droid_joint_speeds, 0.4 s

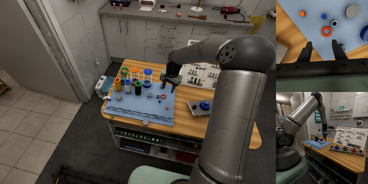R joints 6 40 24 96 -20 49 53, 578 108 94, 0 0 -100, 44 90 0, 48. Torso joints 506. Base. Camera 7 167 713, 63 14 -77, 22 -98 0

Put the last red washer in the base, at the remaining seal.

[-0.14, 0.13, -0.09, -0.01, -0.02, -0.13, 0.22, 0.56, 0.000, 0.000, 0.000, 0.000]
